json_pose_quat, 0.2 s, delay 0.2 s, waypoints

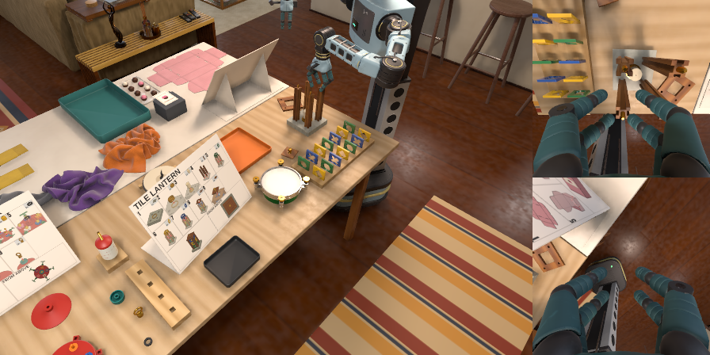R 379 -320 275, 1 0 -100, -31 -95 -1, 36, tips 19 -26 131, 19 26 131, -19 26 131, -19 -25 131. L 387 207 233, 0 0 -100, 50 -86 0, 36, tips 19 26 131, 19 -26 131, -19 -17 128, -19 16 128. Base. Camera 979 1539 1157, -17 -67 -72, -97 26 -1
{"right": {"position": [0.379, -0.320, 0.275], "rotation": [0.002, -0.988, 0.154, -0.003], "gripper": 0.036, "thumb": [0.019, -0.026, 0.131], "index": [0.019, 0.026, 0.131], "middle": [-0.019, 0.026, 0.131], "ring": [-0.019, -0.025, 0.131]}, "left": {"position": [0.387, 0.207, 0.233], "rotation": [0.000, 0.965, 0.261, 0.001], "gripper": 0.036, "thumb": [0.019, 0.026, 0.131], "index": [0.019, -0.026, 0.131], "middle": [-0.019, -0.017, 0.128], "ring": [-0.019, 0.016, 0.128]}, "base": [0.000, 0.000, 0.000]}

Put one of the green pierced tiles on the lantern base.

{"right": {"position": [0.378, -0.319, 0.274], "rotation": [0.001, -0.988, 0.155, -0.001], "middle": [-0.019, 0.025, 0.131], "ring": [-0.019, -0.026, 0.131]}, "left": {"position": [0.444, 0.305, 0.253], "rotation": [-0.001, 0.874, 0.486, -0.003], "middle": [-0.019, -0.025, 0.131], "ring": [-0.019, 0.025, 0.131]}, "base": [0.000, -0.001, 0.000]}
